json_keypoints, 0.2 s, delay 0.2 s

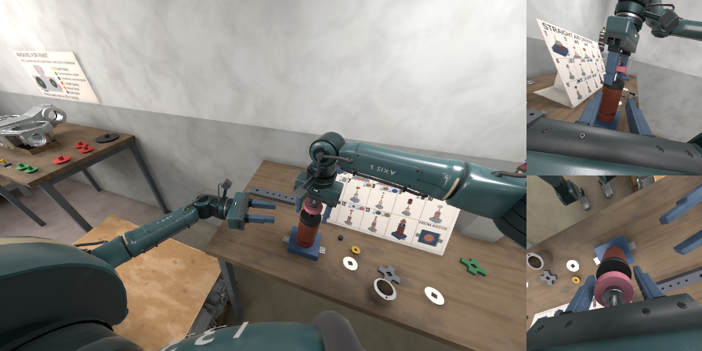R 476 7 164, -1 0 -100, 20 98 0, 66. L 451 121 151, 21 -98 -1, -98 -21 0, 42. Base. Camera 111 28 558, 75 26 -61, 33 -95 0
{"right": {"points": [477.1, 6.8, 284.4, 467.9, -35.3, 164.5, 484.9, 48.8, 164.4]}, "left": {"points": [425.5, 237.8, 152.2, 420.8, 113.9, 151.4, 481.4, 127.2, 151.3]}, "base": [0.0, 0.0, 0.000]}

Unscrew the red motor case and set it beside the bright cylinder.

{"right": {"points": [476.5, 7.7, 284.6, 438.1, -12.7, 164.8, 514.2, 26.8, 164.4]}, "left": {"points": [425.5, 237.9, 152.2, 420.9, 114.0, 151.4, 481.4, 127.3, 151.3]}}
